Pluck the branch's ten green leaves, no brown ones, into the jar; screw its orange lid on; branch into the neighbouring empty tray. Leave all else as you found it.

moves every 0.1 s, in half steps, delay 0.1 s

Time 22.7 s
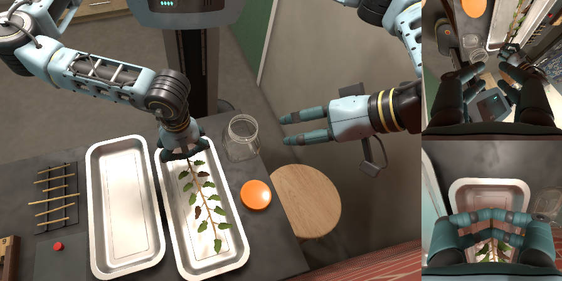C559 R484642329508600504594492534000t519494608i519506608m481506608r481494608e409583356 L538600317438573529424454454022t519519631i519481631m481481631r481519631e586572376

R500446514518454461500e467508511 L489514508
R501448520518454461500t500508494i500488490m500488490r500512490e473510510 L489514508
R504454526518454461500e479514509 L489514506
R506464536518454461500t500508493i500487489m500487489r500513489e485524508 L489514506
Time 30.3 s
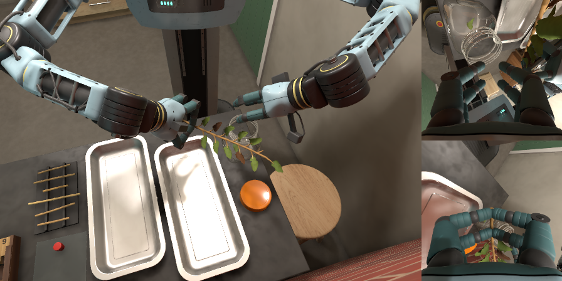C559 R487630342542579545539440569000t519494608i519506608m481506608r481494608e400592360 L520620344438573528425454454022t519519631i519481631m481481631r481519631e599580390

L512484484501500504500
L523470464501500508500
L535454442502502512500
L543446428502502514500
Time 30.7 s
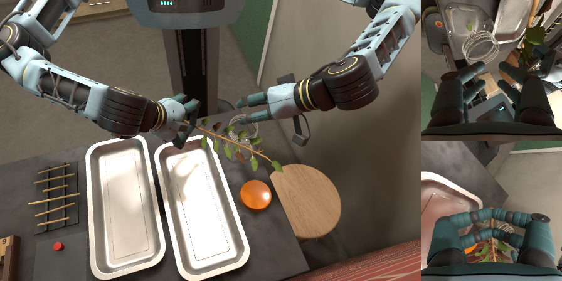C559 R487630342542579545539440569000t519494608i519506608m481506608r481494608e400592360 L523617339435571529426451453022t519519631i519481631m481481631r481519631e598579389

L540444421500500516500
L532452420500500514500
L505478441500500510500
L478506465
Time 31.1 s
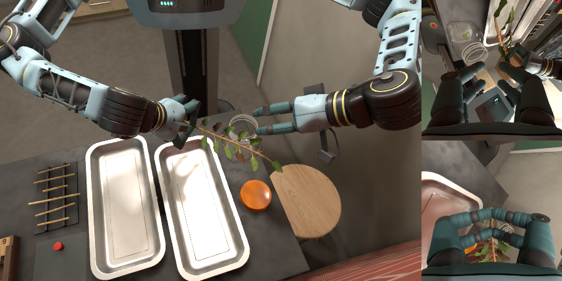C559 R487630342542579545539440569000t519494608i519506608m481506608r481494608e400592360 L529609327430565530430446454022t519519631i519481631m481481631r481519631e595579384

L465524485500500502500
L469528495
L480520499
hold
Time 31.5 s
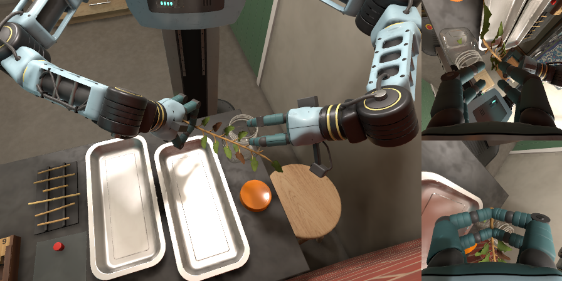C559 R487630342542579545539440569000t519494608i519506608m481506608r481494608e400592360 L525612324429564530430445453022t519519631i519481631m481481631r481519631e590580379

hold
Lt500496500i500504500m500504500r500496500
L498498502
Li500504500
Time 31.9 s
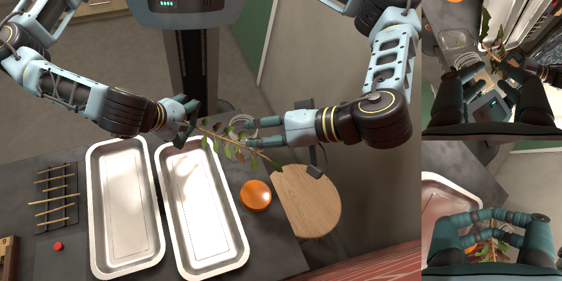C559 R487630342542579545539440569000t519494608i519506608m481506608r481494608e400592360 L524613324429564530430445453019t519517631i519483631m481482631r481518631e590581379

Lt500496500i500504500m500504500r500496500
Lt500496500i500504500m500504500r500496500
Li500504500m500504500
Lt500496500i500504500m500504500r500496500
Lt500496500i500504500m500504500r500496500
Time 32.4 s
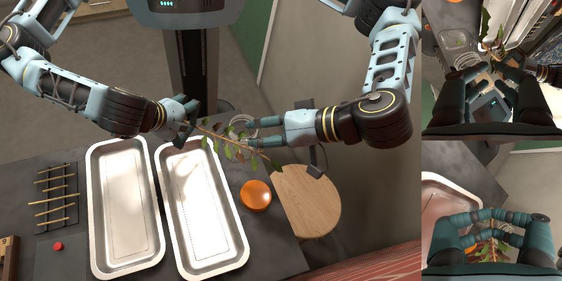C559 R487630342542579545539440569000t519494608i519506608m481506608r481494608e400592360 L524613324429564530430445453008t519512631i519488631m481487631r481513631e590581379

Lt500496500i500504500m500504500r500496500
Lt500501500i500499500m500504500r500496500
Lm500504501r500496501
Lm500504501r500496501
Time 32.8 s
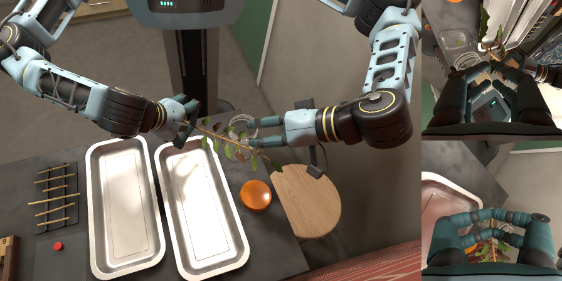C559 R487630342542579545539440569000t519494608i519506608m481506608r481494608e400592360 L524613324429564530430445453006t519511631i519489632m481492631r481508631e590581379

Lt500497499i500504498m500502499r500498499
Lt500495499i500507498m500504498r500497498
Lm500504497r500496497
hold
Lm500503498r500497498
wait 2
L498496500
L496492499
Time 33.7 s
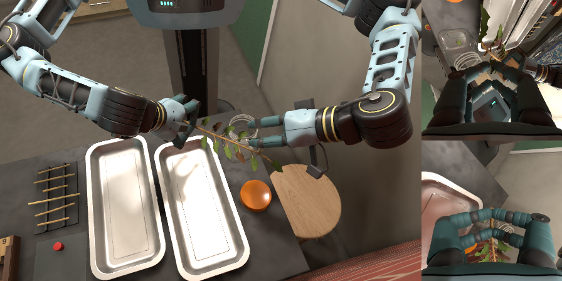C559 R487630342542579545539440569000t519494608i519506608m481506608r481494608e400592360 L524613324429564530430445453004t519510631i519490631m481494630r481507630e590581379

L493488495
Ri500481479r500519479 L495484495
L510474498
L524468508e509482507
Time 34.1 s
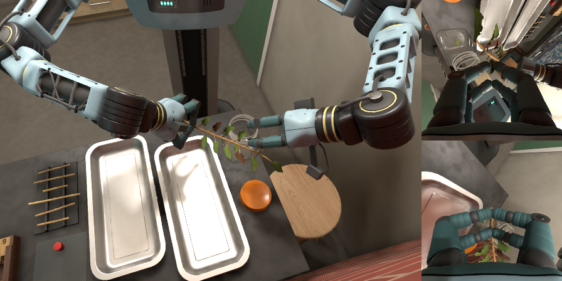C559 R487630342542579545539440569000t519494608i519506608m481506608r481494608e400592360 L523612323429564530430445453004t519509631i519490631m481494630r481507630e589580378

L522482539
L509508571
L487542595
L471560602
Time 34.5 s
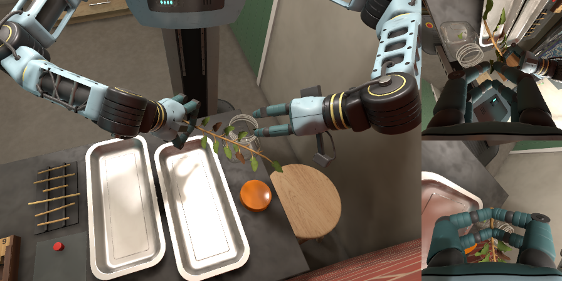C559 R487630342542579545539440569000t519494608i519506608m481506608r481494608e400592360 L526610329429564530431445453004t519509631i519490631m481494630r481507630e593578382

L467558586
L473544563t500498499i500505498m500502499
L483528535t500499500i500502500m500501500r500499500
L493516517t500501500i500499500m500499500r500501500
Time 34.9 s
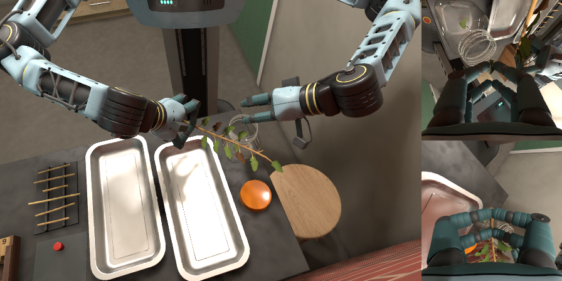C559 R487630342542579545539440569000t519494608i519506608m481506608r481494608e400592360 L521619342429564530431445453004t519510631i519490631m481493630r481507630e600582391

Lt500503500i500496500m500497500r500504500
Lt500505500i500495500m500495500r500505500
L498500502t500509499i500491499m500489500r500510500
Lt500507500i500494500
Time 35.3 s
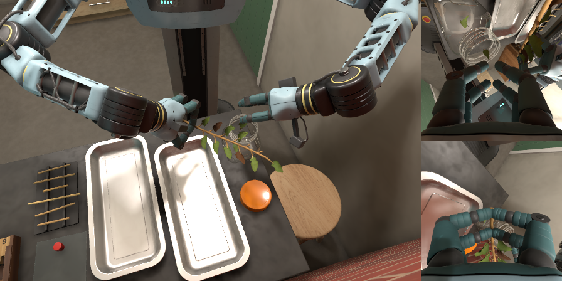C559 R487630342542579545539440569000t519494608i519506608m481506608r481494608e401592360 L521620343429564530430445453011t519513631i519486631m481490631r481510630e600582392

Lr500507501
hold
hold
Lr500501500
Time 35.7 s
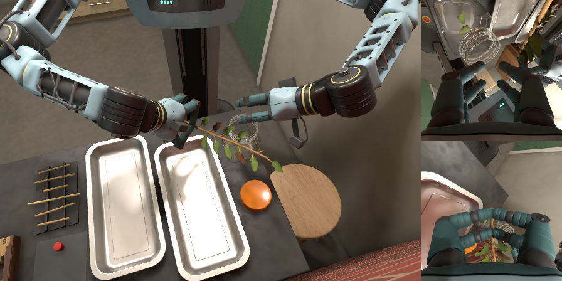C559 R487630342542579545539440569000t519494608i519506608m481506608r481494608e400592360 L521620343429564530430445453022t519519631i519481631m481482631r481518631e600582392

L498498500
L500482486500502498500
L505460467
L505438443499504494500
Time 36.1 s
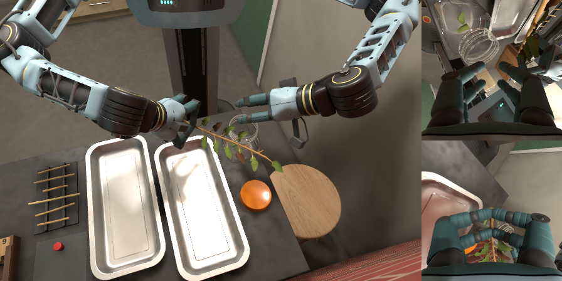C559 R487630342542579545539440569000t519494608i519506608m481506608r481494608e400592360 L521618341430564531430446454022t519519631i519481631m481482631r481519631e599582390

L505426426499506494500
L491452433497506494500e450476437
L476494449e455488448
L467524471
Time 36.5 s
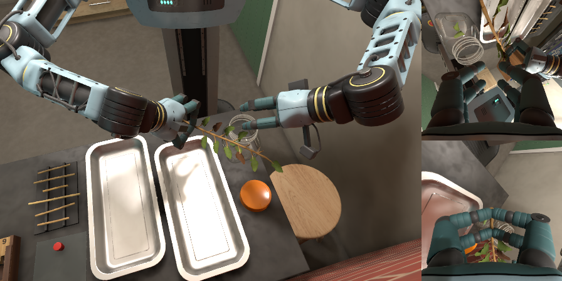C559 R487630342542579545539440569000t519494608i519506608m481506608r481494608e401592360 L521610330433567532427447456022t519519631i519481631m481482631r481519631e592578381

L470532487500500498500
L481522495
L490512500
L496504501
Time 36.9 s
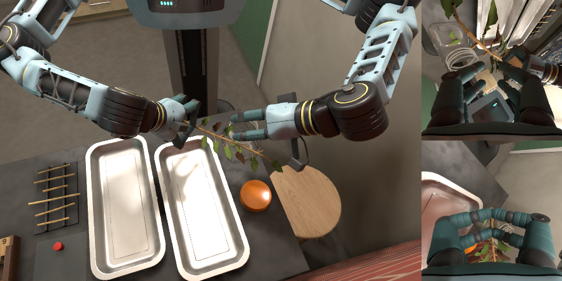C559 R487630342542579545539440569000t519494608i519506608m481506608r481494608e400592360 L517614328433567533427448457022t519519631i519481631m481482631r481519631e589579378

Lt500496500i500504500m500502501r500496500
Lt500495500i500506500m500504501r500495500
Lt500495500m500504500r500495500
Lt500495500i500506500m500505500r500495500
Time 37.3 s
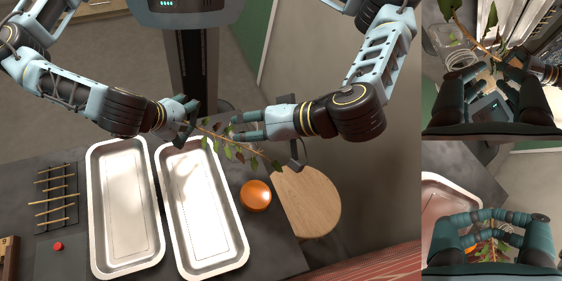C559 R487630342542579545539440569000t519494608i519506608m481506608r481494608e400592360 L517615328433567532427448457013t519515631i519486631m481484631r481515631e589579378

Lt500495500i500506500m500506500r500495500
Lt500495500i500506500r500495500
Lt500495500i500506500m500505500r500495500
Lt500500499i500501500m500506500r500495500
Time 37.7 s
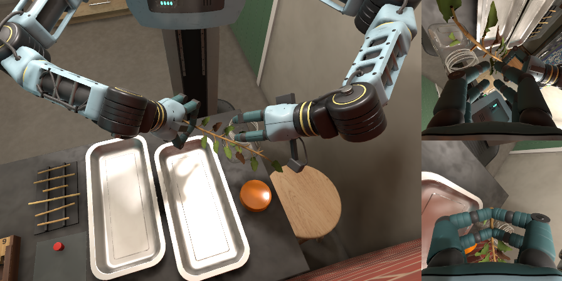C559 R487630342542579545539440569000t519494608i519506608m481506608r481494608e400592360 L517615328433567532427448457006t519511632i519489632m481489631r481510631e589579378

Li500501499m500506500r500495500
Lt500496499i500506498m500502499r500498499
Lt500493499i500509497m500504498r500496498
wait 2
Lm500503498
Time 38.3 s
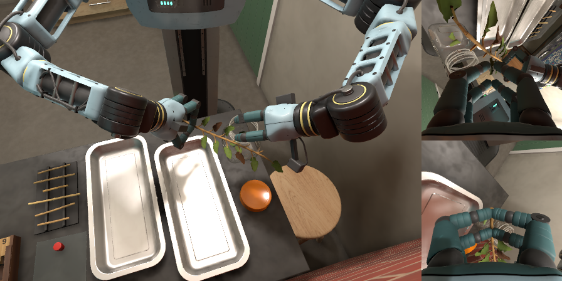C559 R487630342542579545539440569000t519494608i519506608m481506608r481494608e401592360 L517615328433567532427448457004t519510632i519490632m481493630r481506631e589579378

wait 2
L496496501
L496492499
L493488497
L494488501
L509496529
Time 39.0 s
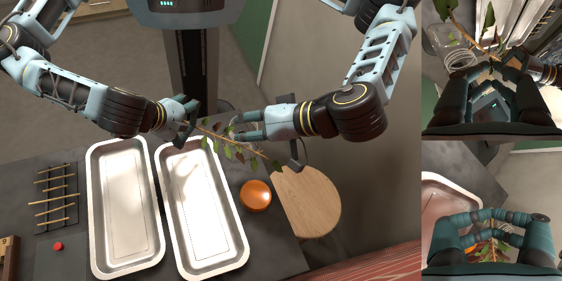C559 R487630342542579545539440569000t519494608i519506608m481506608r481494608e400592360 L517614327433567532427448456004t519510632i519489633m481493630r481506631e589579378

L526508561
L530528586
L523542594t500497498i500507497m500502499r500498499
L511540571t500499499i500502499m500501499r500499499
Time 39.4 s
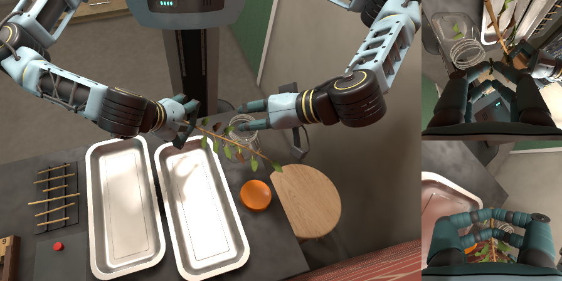C559 R487630342542579545539440569000t519494608i519506608m481506608r481494608e400592360 L520616336433567532427448457004t519510632i519489633m481493630r481506631e594579383

L504528540t500501500i500499500m500499500r500501500
Lt500503500i500496500m500497500r500503500
Lt500505500i500495500m500495500r500506500
Lt500510499i500490498m500490500r500511500
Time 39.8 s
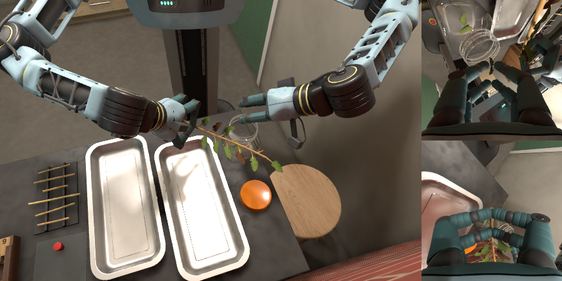C559 R487630342542579545539440569000t519494608i519506608m481506608r481494608e401592360 L521620343433567532427448456009t519512632i519487633m481491630r481508630e599581390

Lt500507500i500493499
Li500496499
Lm500496501
Lr500502501
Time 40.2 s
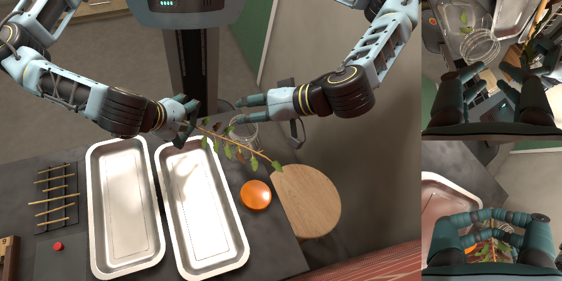C559 R487630342542579545539440569000t519494608i519506608m481506608r481494608e400592360 L521620343433567532427448457023t519520632i519480632m481483631r481518631e599581390

Lt500499499
hold
hold
L498496500500498500500i500501500
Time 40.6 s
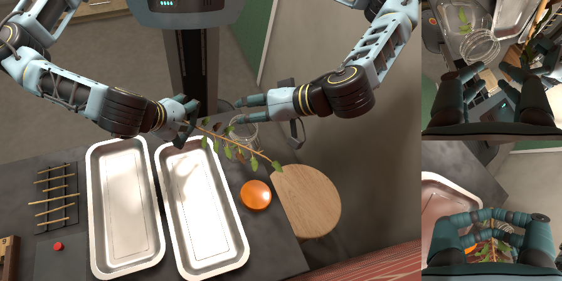C559 R487630342542579545539440569000t519494608i519506608m481506608r481494608e400592360 L521620343433567532427448457022t519519631i519480631m481481631r481519631e599582390

L495484493502492502500
L491470479503484504500
L487456468505476503500
L482448460507470505500
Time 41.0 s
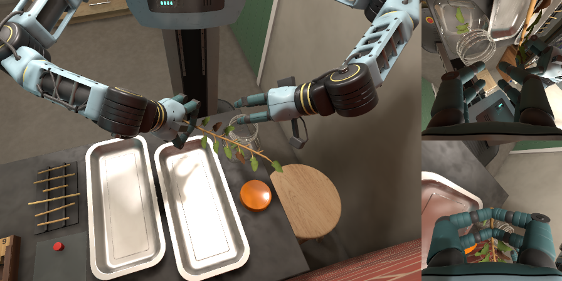C559 R487630342542579545539440569000t519494608i519506608m481506608r481494608e400592360 L520618340431566529430448452022t519519631i519481631m481481631r481519631e599581389

L471456458509466505500
L462470463509466507500
L458494478505476505500
L462512492
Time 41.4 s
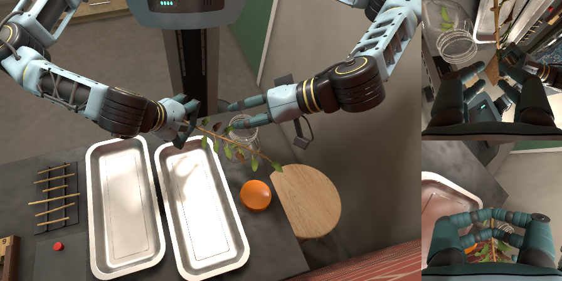C559 R487630342542579545539440569000t519494608i519506608m481506608r481494608e400592360 L515611334425563520441449438021t519519631i519481631m481481631r481519631e598580388

L467524497
L473524498500498500500
L482518499
hold
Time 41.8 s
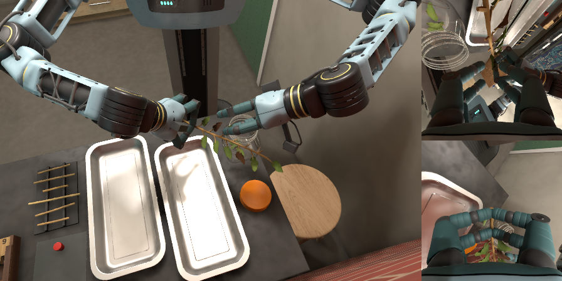C559 R487630342542579545539440569000t519494608i519506608m481506608r481494608e400592360 L510615332424562517443448436021t519519631i519481631m481481631r481519631e596581386

hold
Lt500496501i500506500m500506500r500494500
hold
Lt500495500r500494499
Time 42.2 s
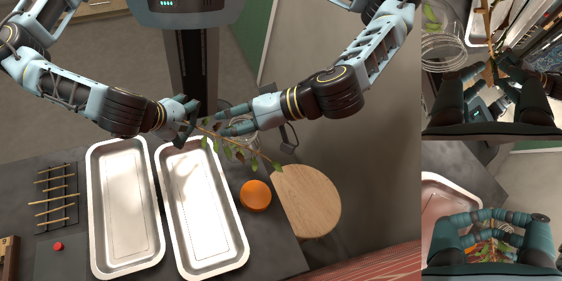C559 R487630342542579545539440569000t519494608i519506608m481506608r481494608e400592360 L510615332424562517444448436018t519517631i519483631m481483631r481517632e596581386

Lt500494500i500506500m500506500r500494500
Lt500494500i500506500m500506500r500494500
Lt500494500i500506500m500506500r500495500
Lt500494500i500506500m500506500r500494500
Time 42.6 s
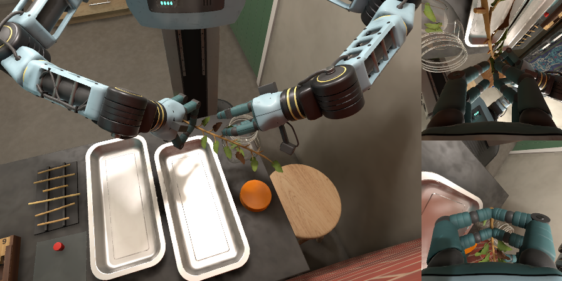C559 R487630342542579545539440569000t519494608i519506608m481506608r481494608e400592360 L510615332424562517444448436005t519511632i519490632m481490632r481510631e596581386

Lt500498499i500502499m500502499r500498499
Lt500496498i500507497m500505498r500495498
hold
Lt500494498i500508497m500505498r500495498
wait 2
L496496501
L496492499
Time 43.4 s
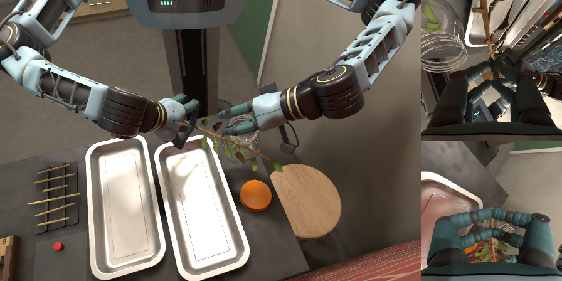C559 R487630342542579545539440569000t519494608i519506608m481506608r481494608e401592360 L510615332424562517444448436002t519509632i519491632m481494631r481506631e596581386

L493488495
L496488499
L522498523e518494522
L548514551e541498554
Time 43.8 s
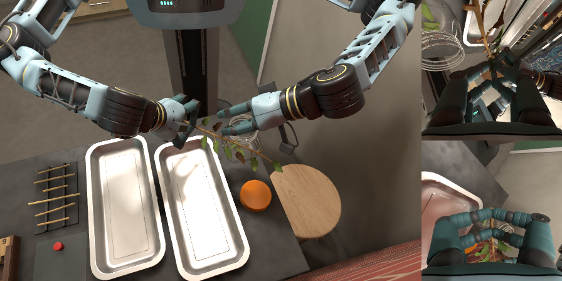C559 R487630342542579545539440569000t519494608i519506608m481506608r481494608e400592360 L509614332424562517443448436002t519509632i519490632m481494631r481506631e595581385

L563526567e550504571
L559534568t500497499i500506498m500503499r500497499e546506572
L540528548t500499500i500502500m500501500r500499500
L520520527t500501500i500499500m500499500r500501500
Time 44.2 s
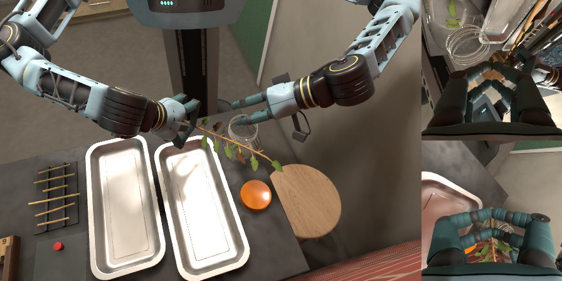C559 R487630342542579545539440569000t519494608i519506608m481506608r481494608e400592360 L518618341423562516444448435003t519509632i519490632m481493631r481507631e602581395

Lt500503500i500497500m500497500r500503500
Lt500505500i500495500m500495500r500505500
Lt500508499i500492499m500492500r500508500
L498500502t500506499i500495499m500493500r500507500
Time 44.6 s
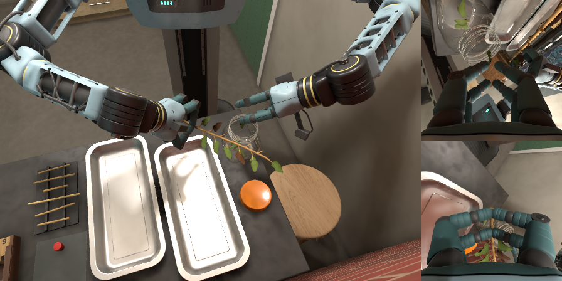C559 R487630342542579545539440569000t519494608i519506608m481506608r481494608e401592360 L520620343423562517444448436010t519513632i519487632m481490631r481510631e604581398

Rt500513489i500481478 Lt500503499
Li500500499m500497500r500503500
hold
hold
